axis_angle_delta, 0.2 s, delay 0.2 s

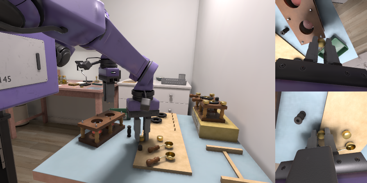R 496 33 26, 0 0 -100, 94 35 0, 19. L 351 146 114, 0 0 -100, -64 77 0, 18. Base. Camera 535 -414 263, -12 97 -20, 99 13 2

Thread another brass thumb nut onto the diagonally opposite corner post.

right position: 0.0 0.0 2.0; rotation: 0.68 -0.73 0.08 0.1; gripper: 0.9
left position: 0.0 0.0 0.0; gripper: 0.9
base: 0.0 0.0 0.0
